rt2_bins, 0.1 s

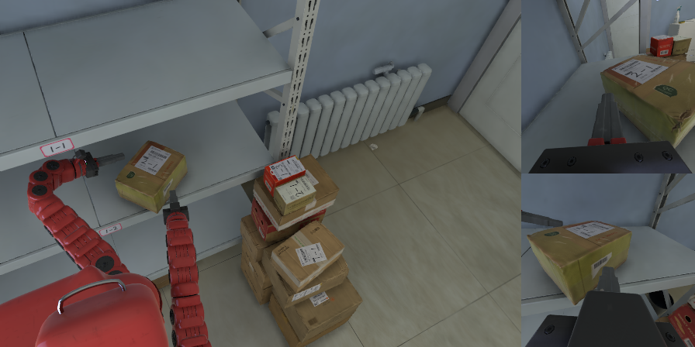R 357 605 926, 22 92 -33, 97 -24 -4, 0. L 240 813 955, 95 15 -28, 13 -99 -12, 0. Camera 181 -211 2189, 32 49 -81, 89 -46 7

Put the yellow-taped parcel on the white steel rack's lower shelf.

0 124 130 129 129 128 129 254 128 121 141 128 128 128 255
